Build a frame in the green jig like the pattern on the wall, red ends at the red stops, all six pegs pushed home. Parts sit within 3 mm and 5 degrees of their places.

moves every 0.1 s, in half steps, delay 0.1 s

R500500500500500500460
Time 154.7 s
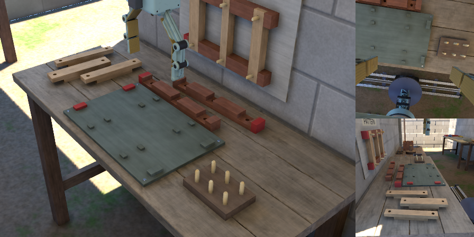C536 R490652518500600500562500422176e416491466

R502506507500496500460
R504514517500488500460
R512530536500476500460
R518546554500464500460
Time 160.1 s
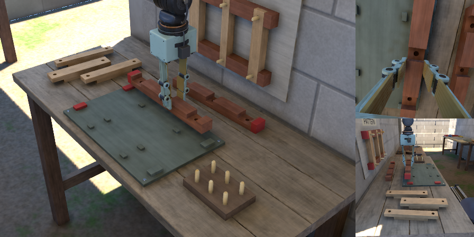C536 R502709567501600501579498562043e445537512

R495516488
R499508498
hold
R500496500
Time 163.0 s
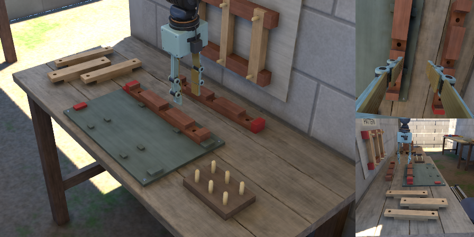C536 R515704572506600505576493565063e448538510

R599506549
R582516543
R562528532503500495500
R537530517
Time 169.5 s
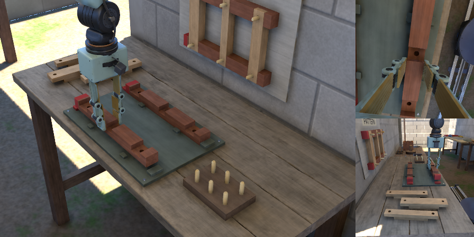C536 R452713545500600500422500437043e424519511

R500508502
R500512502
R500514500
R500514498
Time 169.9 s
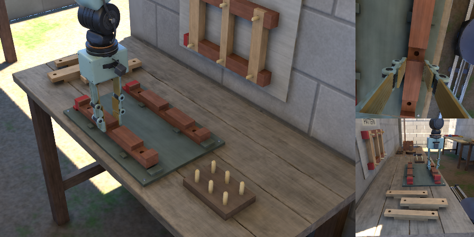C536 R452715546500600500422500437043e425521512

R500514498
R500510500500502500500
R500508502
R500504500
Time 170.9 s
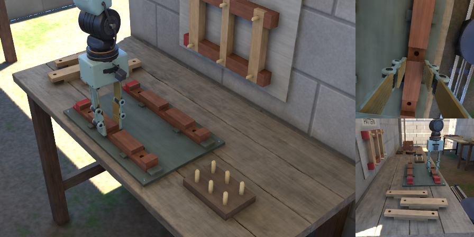C536 R452718545500600500422500438044e426523514

R500486500
R498476501
R495466513
R489464528
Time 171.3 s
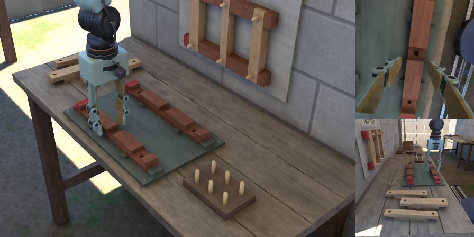C536 R452715546500600500422500438072e425521512

R478468556
R468478581
R461488598
R459496599500498500500
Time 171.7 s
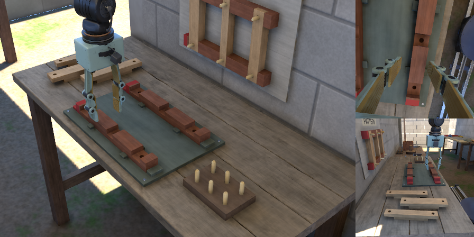C536 R447708559500600500421500438072e415519517

R459500599502492500500
R459500599502486500500
R461502600503478503500
R460500601504470501500
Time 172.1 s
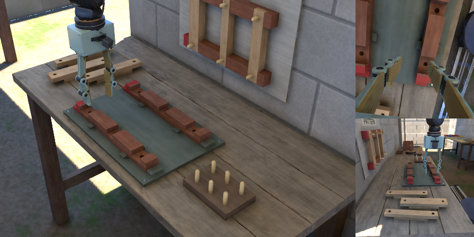C536 R439708580501600498426499433072e407524528

R460502601504458501500
R459500601504450501500
R461502600504442501500
R462502596504436501500
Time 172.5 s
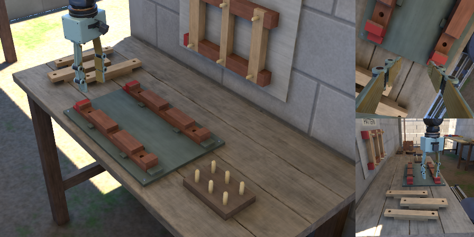C536 R431708599501600498446499416072e402529535

R462502594504434501500
R462502594504434501500
R462502594504434501500
R465502592504436501500
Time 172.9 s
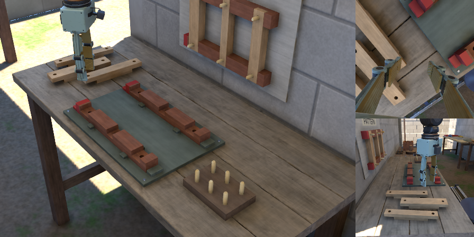C536 R423708619500600498491498400072e395537544

R465504590504436501500
R466508586504440501500
R470512573504448501500
R477516558504460501500
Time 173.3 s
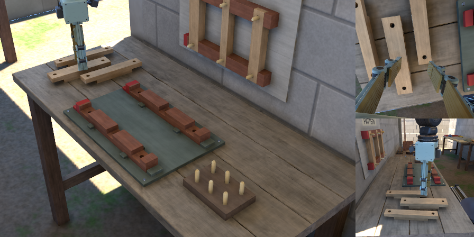C536 R415709638500600498536498407072e390547553

R487520538504474501500
R493518519504486501500
R499512506
hold
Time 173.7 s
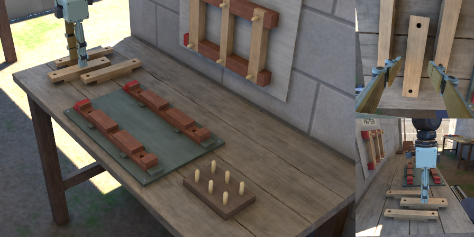C536 R412712647500600499556499417072e387554558

hold
R502500500502500500500
hold
R500500500
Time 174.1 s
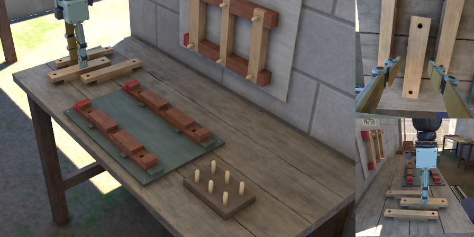C536 R412713647500600500556500417072e388554558

R500502500
R500510500
R500522500
R500534500
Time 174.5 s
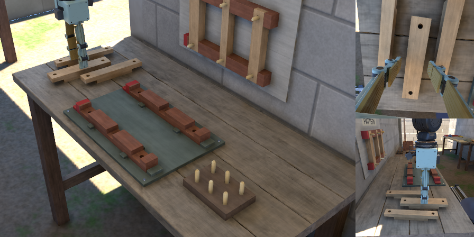C536 R412713647500600500556500417072e388554558

R500540500
R500536498
R500524498
R502508500
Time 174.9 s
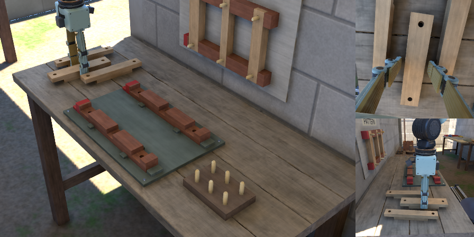C536 R412721647500600500556500417072e389559561

hold
R500500500
hold
R500500500500500500460
R500500500500500500460
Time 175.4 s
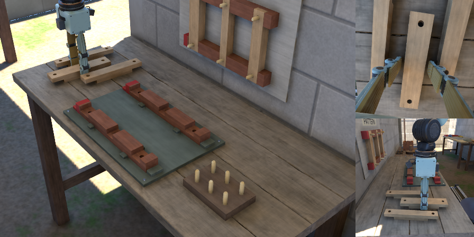C536 R412722647500600500556500417072e389560561

R500500500500500500460
R500500500500500500460
R500500500500500500460
R500500500500500500490
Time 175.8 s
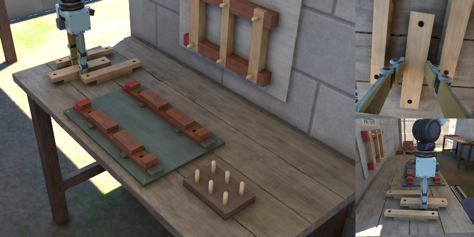C536 R412722647500600500556500417051e389560561

R500498500500500500490
R500490500500500500490
R500478500
R503462497
R507450487
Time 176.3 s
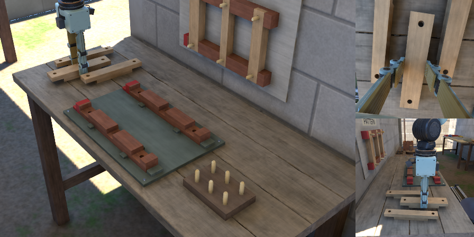C536 R412720647500600500556500417051e389558560

R521442466
R536440445500498500500
R549454426498496501500
R556474415
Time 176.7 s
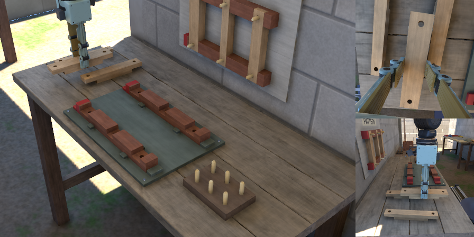C536 R416709640501600501557501418051e390547554

R561492412496498501500
R561496410496496499500
R561498410
R559498412496496499500
